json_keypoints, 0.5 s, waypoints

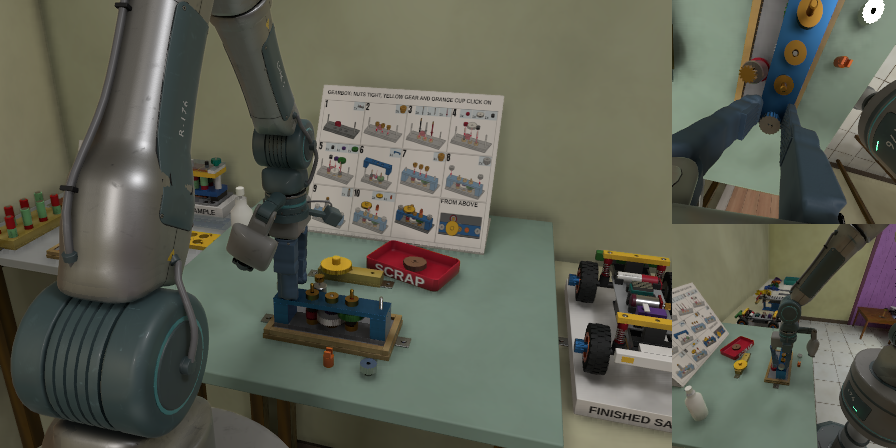R 446 -144 83, 1 0 -100, -95 31 -1, 28. Base. Camera -412 -162 579, 91 -6 -40, -7 -100 0
{"arm": {"points": [445.4, -144.1, 203.5, 469.0, -151.4, 83.6, 423.4, -136.6, 83.4]}, "base": [0.0, 0.0, 0.000]}

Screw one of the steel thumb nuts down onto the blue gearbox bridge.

{"arm": {"points": [449.0, -123.3, 202.9, 472.3, -131.1, 83.0, 426.7, -116.3, 82.8]}, "base": [-0.1, -0.1, 0.000]}
